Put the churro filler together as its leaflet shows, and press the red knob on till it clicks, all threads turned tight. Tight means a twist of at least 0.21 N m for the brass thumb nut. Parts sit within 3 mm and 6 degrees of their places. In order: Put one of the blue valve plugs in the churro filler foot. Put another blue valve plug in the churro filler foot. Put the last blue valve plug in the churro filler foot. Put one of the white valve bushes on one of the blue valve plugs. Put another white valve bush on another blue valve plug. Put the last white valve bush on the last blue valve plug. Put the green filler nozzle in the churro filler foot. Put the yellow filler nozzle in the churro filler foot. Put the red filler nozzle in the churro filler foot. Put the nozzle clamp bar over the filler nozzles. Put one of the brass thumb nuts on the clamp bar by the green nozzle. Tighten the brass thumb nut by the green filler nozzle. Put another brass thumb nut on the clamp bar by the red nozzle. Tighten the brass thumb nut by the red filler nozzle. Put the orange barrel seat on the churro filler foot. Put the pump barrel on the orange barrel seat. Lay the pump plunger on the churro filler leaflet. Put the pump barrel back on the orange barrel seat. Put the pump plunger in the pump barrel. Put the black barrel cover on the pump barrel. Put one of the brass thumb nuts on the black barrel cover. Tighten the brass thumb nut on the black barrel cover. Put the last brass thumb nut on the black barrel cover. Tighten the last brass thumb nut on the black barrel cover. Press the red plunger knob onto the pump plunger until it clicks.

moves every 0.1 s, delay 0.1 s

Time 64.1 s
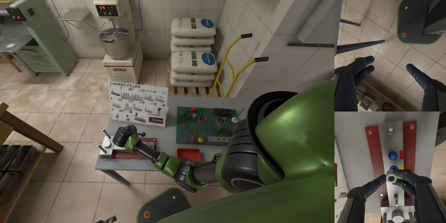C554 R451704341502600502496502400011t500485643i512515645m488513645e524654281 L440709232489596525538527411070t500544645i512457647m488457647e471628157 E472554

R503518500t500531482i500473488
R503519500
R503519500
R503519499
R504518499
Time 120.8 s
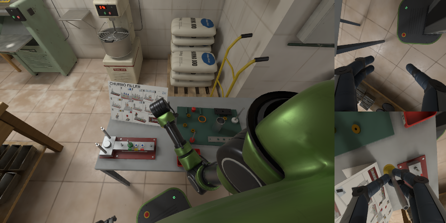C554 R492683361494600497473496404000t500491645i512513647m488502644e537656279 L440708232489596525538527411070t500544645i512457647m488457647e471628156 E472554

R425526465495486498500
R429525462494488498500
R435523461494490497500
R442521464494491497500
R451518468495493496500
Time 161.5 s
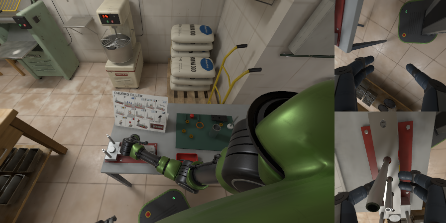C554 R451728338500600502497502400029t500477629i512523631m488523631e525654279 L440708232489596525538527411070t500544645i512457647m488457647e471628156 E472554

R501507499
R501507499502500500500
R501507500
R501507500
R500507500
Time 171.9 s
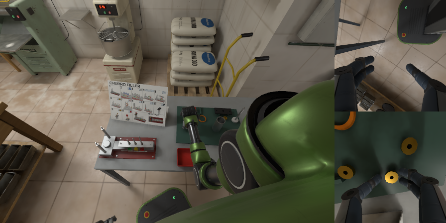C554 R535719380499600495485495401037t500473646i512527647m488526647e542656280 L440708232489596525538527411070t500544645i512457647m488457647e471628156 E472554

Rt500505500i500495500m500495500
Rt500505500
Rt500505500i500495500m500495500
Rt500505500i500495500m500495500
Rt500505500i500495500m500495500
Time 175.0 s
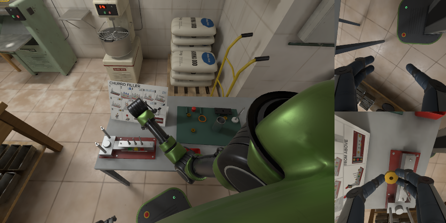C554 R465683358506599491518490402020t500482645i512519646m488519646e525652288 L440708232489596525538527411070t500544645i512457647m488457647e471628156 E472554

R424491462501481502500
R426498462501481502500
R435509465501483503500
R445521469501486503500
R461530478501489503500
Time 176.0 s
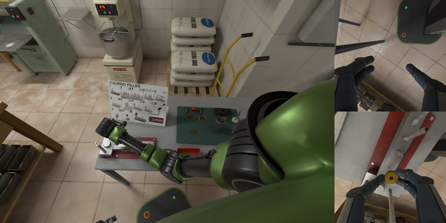C554 R427694339504600495551494414020t500482645i512519646m488518646e510648287 L440708232489596525538527411070t500544645i512457647m488457647e472628156 E472554

R501503500
hold
hold
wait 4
R502498500
hold
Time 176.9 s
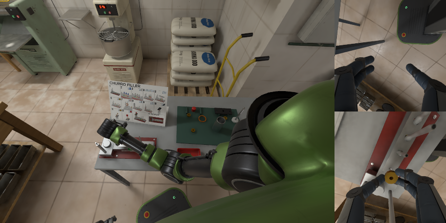C554 R427695339503600495551494414020t500482645i512519646m488519646e510648287 L440708232489596525538527411070t500544645i512457647m488457647e472628156 E472554

hold
hold
R501507499501500500500
R501515499502500501500
R502517499
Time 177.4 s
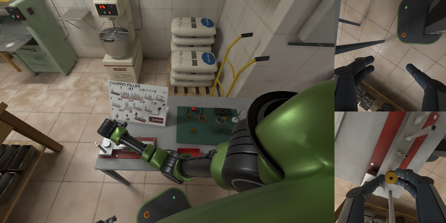C554 R427696340503600495551494414020t500482645i512519646m488518646e510648287 L440708232489596525538527411070t500544645i512457647m488457647e472628156 E472554

R502514500
R501508500
hold
hold
hold
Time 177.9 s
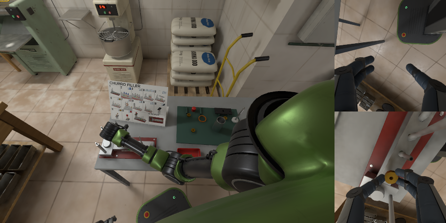C554 R428701340503600497551496414020t500482645i512519646m488519646e511649286 L440708232489596525538527411070t500544645i512457647m488457647e472628156 E472554

hold
R501501499501500500500
R501502499
R501503499
R501504499
R501505499
R501506500
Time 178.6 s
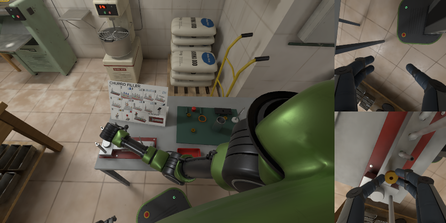C554 R427702339503600497551496414020t500482645i512519646m488519646e512649286 L440708232489596525538527411070t500544645i512457647m488457647e472628156 E472554

R501505500
R501504500
R501503500
hold
hold
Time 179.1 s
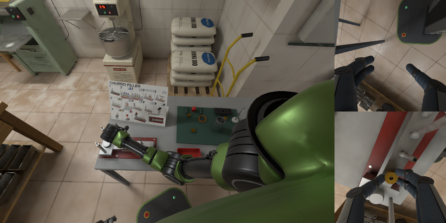C554 R427704339503600497551496414020t500482645i512518646m488519646e512649286 L440708232489596525538527411070t500544645i512457647m488457647e472628156 E472554

hold
R502500500500512500500t500513495i500491497m500489496
R502500500500524499500t500514494i500490497m500488496
R502500500501535499500
R502500500501539499500
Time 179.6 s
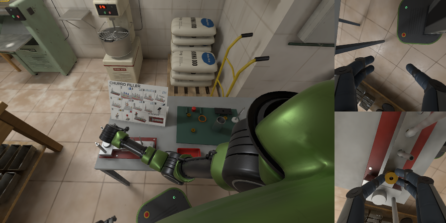C554 R428704339503600497539496408019t500482645i512518646m488518646e511649286 L440708232489596525538527411070t500544645i512457647m488457647e472628156 E472554

R502500500501541499500
R502500500501539499500t500510496i500493498m500491497
R502500500500528499500t500503499i500498499m500497499
R502500500500516499500t500499500i500501500m500501500
Rt500498500i500502500m500502500
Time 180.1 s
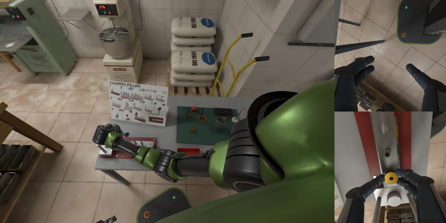C554 R428704339502600496491496400021t500481645i512519646m488519646e504645288 L440708232489596525538527411070t500544645i512457647m488457647e472628157 E472554

Rt500497500i500503500m500503500
R501499500t500496500i500504500m500503500
Rm500503500
hold
R500499498t500498500
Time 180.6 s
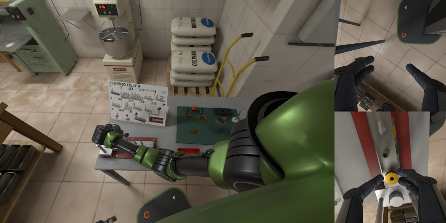C554 R428704339503600496488496401030t500477645i512523646m488524646e503645288 L440708232489596525538527411070t500544645i512457647m488457647e472628156 E472554

R500497493500500502500i500501500
R500495487499500503500
R506496485499500503500t500499500
R512497486
R515499484t500503500
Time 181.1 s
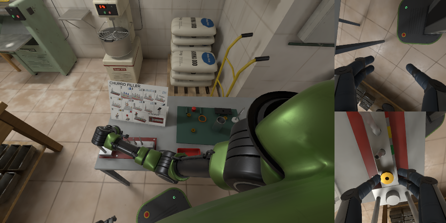C554 R428703336500600495488495401037t500470646i512524646m488524646e504646286 L440708232490596525538527411070t500544645i512457647m488457647e472628156 E472554

R514499482
R508499479t500507499
R499499479
R489499482t500507499
R480499488t500506499
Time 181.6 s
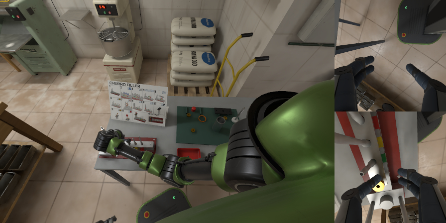C554 R431703330500600495488495401034t500473646i512524646m488524646e509649283 L440708232489596525538527411070t500544645i512457647m488457647e471628156 E472554

R476500496
R475500505
R480500512t500498500
R486500516t500496501
R495500519t500494501
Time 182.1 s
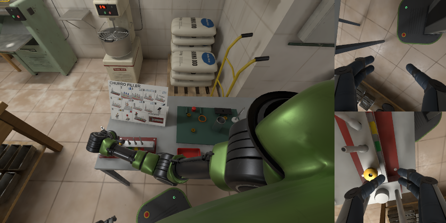C554 R423703330500600495488495401027t500481644i512524646m488524646e503645285 L440709232489596525538527411070t500544645i512457647m488457647e472628157 E472554

R503500519t500493502
R513500516t500492502
R522500512t500490502
R528501506t500489502
R532503498t500490502
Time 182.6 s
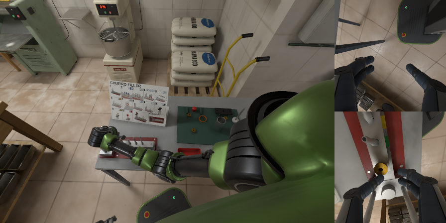C554 R425702336499600495489495401032t500475645i512524646m488524646e503644287 L441709232490596525538527411070t500544645i512457647m488457647e473628157 E472554

R527505489
R519505483t500499501
R508502480t500503500
R498499481t500505499
R489499484t500506499
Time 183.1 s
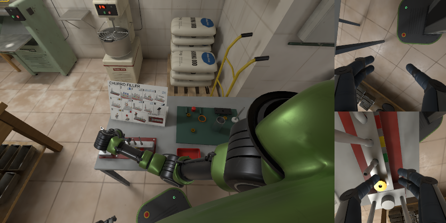C554 R431703331500600495488495401040t500467647i512524646m488524646e509649283 L440708232489596525538527411070t500544645i512457647m488457647e471628156 E472554

R481499489t500507499
R476499497t500506499
R472499504
R476500513
R484501517t500497501
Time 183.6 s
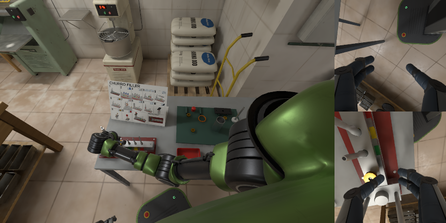C554 R424703329500600495488495401028t500479644i512524646m488524646e504646284 L440708232489596525538527411070t500544645i512457647m488457647e471628157 E472554

R494501520t500495501
R504500520
R515500516t500493502
R523500511t500492502
R528501504t500493502
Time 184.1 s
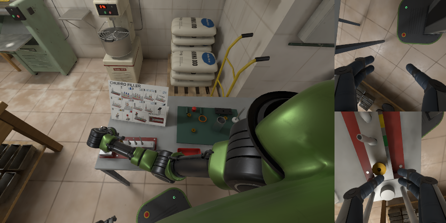C554 R423703335499600495489495401031t500477645i512524646m488524646e501644287 L440709232490596525538527411070t500544645i512457647m488457647e472628156 E472554

R530503497t500496501
R525503488
R518501483t500505499
R508500480t500506499
R499500480t500507498
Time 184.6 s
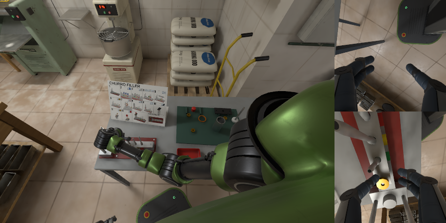C554 R431703332499600495488495401039t500468647i512524646m488524646e508648284 L440708232489596525538527411070t500544645i512457647m488457647e471628156 E472554

R489500484t500506499
R481500489t500506499
R476499497t500505499
R475499505
R479500513
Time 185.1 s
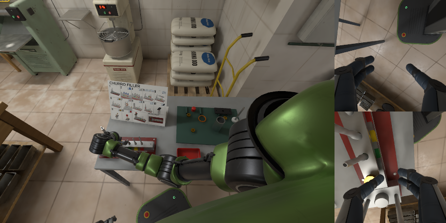C554 R426703328500600495488495401029t500479644i512524646m488524646e506647283 L440708232489596525538527411070t500544645i512457647m488457647e471628157 E472554

R485500517t500496501
R495500519t500495501
R504500519t500494502
R514500516t500493502
R521500513t500492502
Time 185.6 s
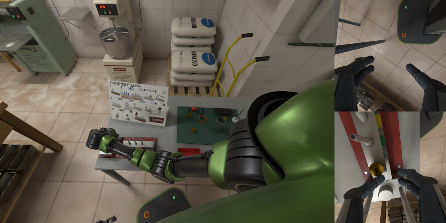C554 R422703333499600495488495401028t500479644i512524646m488524646e501644286 L440709232490596525538527411070t500544645i512457647m488457647e472628157 E472554

R522501513t500491502
R519503513
R512504509t500497501
hold
Rt500503499
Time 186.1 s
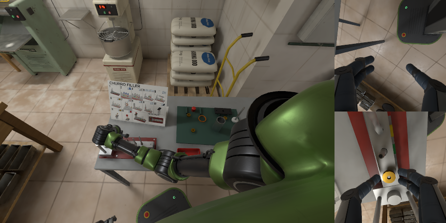C554 R427704338500600495488495401038t500470646i512524646m488524646e504646287 L440708232489596525537527411070t500544645i512457647m488457647e471628156 E472554

Rt500504499
Rm500501500
R501499500t500502500i500501501
hold
R501499495
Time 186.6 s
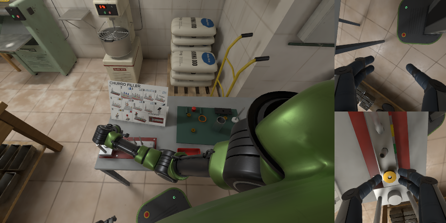C554 R428704339500600495488495401035t500473646i512525647m488525646e504645288 L440708232489596525538527411070t500544645i512457647m488457647e472628156 E472554

R501499490
R506499487
R512499487
R516500485t500504499
R514500482
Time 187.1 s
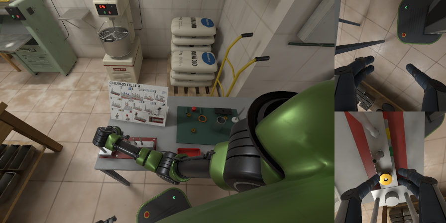C554 R429703335500600495488495401039t500469646i512525647m488525646e506646286 L440708232490596525538527411070t500544645i512457647m488457647e472628156 E472554

R508500479t500507498
R499500479t500508498
R489500482
R480499488t500506499
R476499496
